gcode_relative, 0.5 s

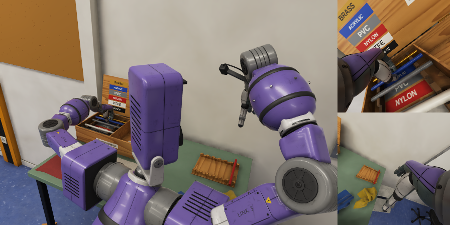R 375 -189 458, 0 0 -100, 100 0 0, 96, tips 15 -12 123, 21 106 124, 4 106 125, -13 107 122. L 550 607 85, 19 4 -98, -97 -12 -19, 8, tips 15 -36 125, 21 -58 125, 4 -59 125, -13 -57 122. Base. Camera -312 -315 787, 76 46 -46, 54 -84 6

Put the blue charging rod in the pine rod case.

T2 G91 G1 X0.1 Y-0.9 Z-4.7 A0.0 B0.0 C0.0 S0.0
T2 M100 (thumb) 0.0 8.1 2.0
T2 M100 (index) 0.8 -4.7 1.1
